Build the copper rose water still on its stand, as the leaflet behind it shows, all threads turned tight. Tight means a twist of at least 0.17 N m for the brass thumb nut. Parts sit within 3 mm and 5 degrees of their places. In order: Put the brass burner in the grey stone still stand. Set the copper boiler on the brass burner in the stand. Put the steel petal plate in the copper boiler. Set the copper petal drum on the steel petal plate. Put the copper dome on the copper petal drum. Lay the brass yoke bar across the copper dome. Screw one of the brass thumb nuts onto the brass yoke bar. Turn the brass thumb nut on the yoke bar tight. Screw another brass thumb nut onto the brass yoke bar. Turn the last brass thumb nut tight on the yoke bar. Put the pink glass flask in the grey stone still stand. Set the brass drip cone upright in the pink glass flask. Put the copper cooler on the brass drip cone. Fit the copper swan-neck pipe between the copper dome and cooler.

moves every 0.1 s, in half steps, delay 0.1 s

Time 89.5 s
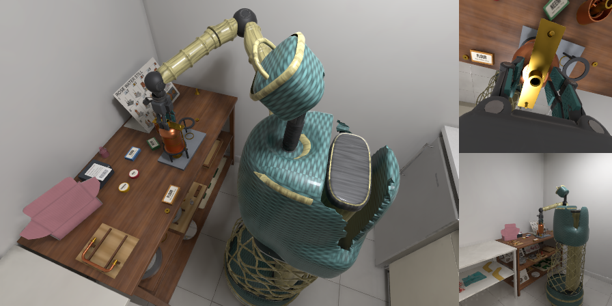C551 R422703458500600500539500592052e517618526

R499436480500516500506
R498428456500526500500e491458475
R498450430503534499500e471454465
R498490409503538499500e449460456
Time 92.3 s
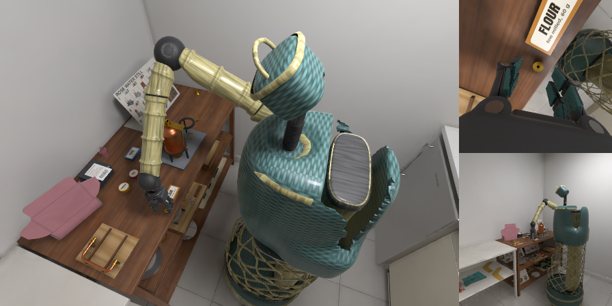C551 R419757371501600500599499487058e447611449

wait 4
R500500500
hold
hold
R506520502500500500486
R509538506
R509542506e487522490
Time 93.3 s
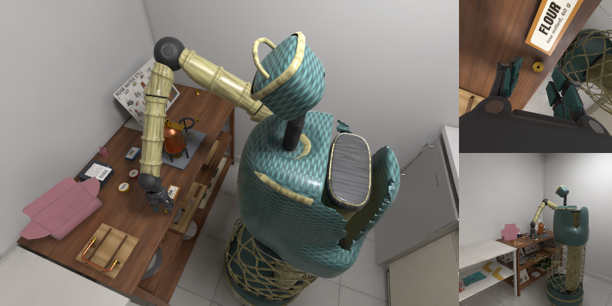C551 R419758371500600500599500487056e446612448

R503532503e490518494
R502522501e492514493
R502514501e494510493
R501510498e495506496
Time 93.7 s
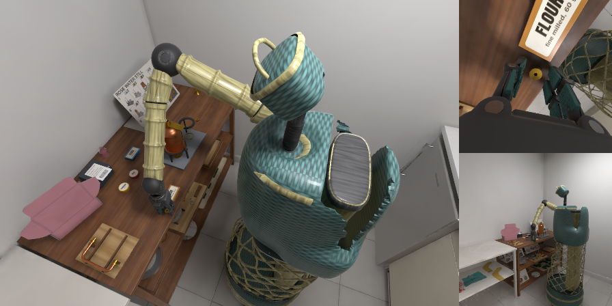C551 R420766372501600500599499487044e444616446

R500506500e497504497
Re499502497
hold
R501498498500500500460
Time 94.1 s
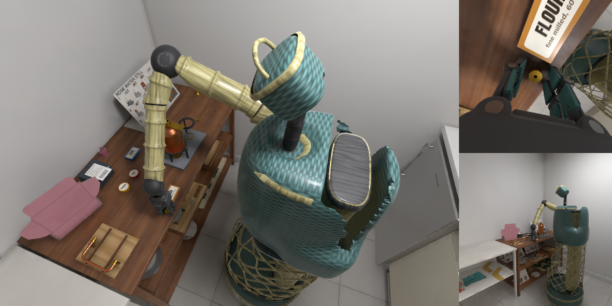C551 R420767372501600500599499487044e443617445

R501500498500500500460
R500500500500500500460
R500500500500500500470
hold
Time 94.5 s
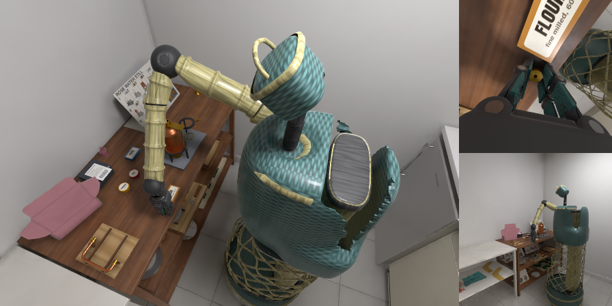C551 R420767372501600500599499487022e443617445

hold
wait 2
R500472500
R500440504e525464525
R505414515500494500500e539450543
